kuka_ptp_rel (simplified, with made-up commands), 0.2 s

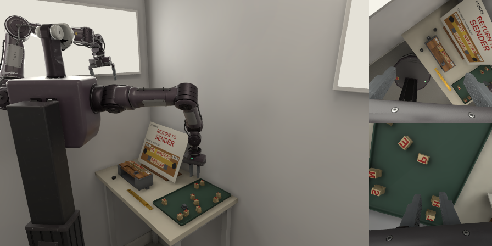R joints 57 100 -97 97 -51 0 108, 265 -560 116, 0 0 -100, 36 93 0, 28. L joints 165 0 -131 87 -38 69 -165, 451 -43 612, 13 -9 -99, 9 -99 10, 110. Torso joints 867. Base. Camera -885 -577 738, 96 6 -28, 6 -100 -1

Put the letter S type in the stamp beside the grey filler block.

R: PTP_REL {A1 -2.62, A2 -3.18, A3 -2.89, A4 -12.78, A5 4.88, A6 7.35, A7 3.64}
L: PTP_REL {A1 -0.08, A2 -0.06, A3 -0.04, A4 -0.08, A5 0.02, A6 -0.01, A7 -0.02}
